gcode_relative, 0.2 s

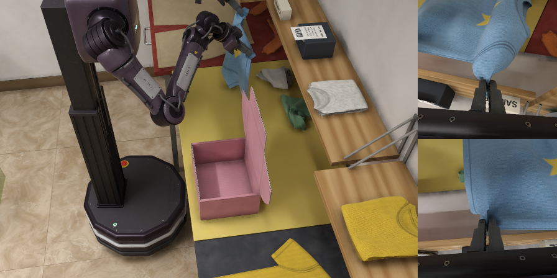R 530 30 329, 72 10 -69, -14 99 0, 4. L 505 218 385, 68 -10 -73, -4 99 -17, 4. Base. Camera 387 -1343 1397, 0 66 -75, 100 0 -1

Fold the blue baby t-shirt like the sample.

T1 G91 G1 X-19.2 Y-2.0 Z-15.3 A-0.3 B2.2 C0.0 S6.0
T2 G91 G1 X-19.2 Y-3.3 Z-14.6 A-0.3 B2.5 C-0.4 S6.1
